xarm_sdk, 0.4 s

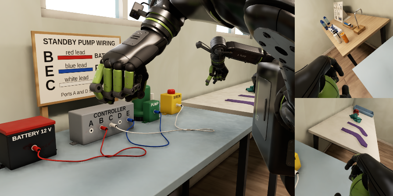R 236 -560 189, 29 -13 -95, -42 -91 0, 41, tips 15 8 117, 15 85 118, 7 44 74, -10 40 66, -22 39 60. L 390 289 254, 12 -8 -99, -58 -82 0, 12, tips 17 -27 106, 18 -66 108, 7 -43 74, -10 -40 66, -21 -39 59. Base. Camera 231 699 352, 25 -95 -19, -97 -25 0
right.set_servo_cartesian([236.4, -560.3, 189.3, -179.8, -18.3, -25.1])
right.set_gripper_position(366)
right.move_thumb(14.8, 8.1, 117.1)
right.move_index(14.9, 85.0, 117.9)
right.move_middle(6.5, 43.9, 74.0)
right.move_ring(-10.0, 39.8, 66.1)
right.move_little(-21.7, 39.2, 59.5)
left.set_servo_cartesian([390.4, 288.6, 253.9, -179.8, -8.0, -35.2])
left.set_gripper_position(108)
left.move_thumb(16.8, -27.4, 106.4)
left.move_index(17.6, -65.9, 107.7)
left.move_middle(6.7, -43.2, 74.0)
left.move_ring(-9.6, -40.0, 66.0)
left.move_little(-21.3, -39.3, 59.1)
base.move(0.0, 0.0, 0.0)

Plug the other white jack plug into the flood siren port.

finish()
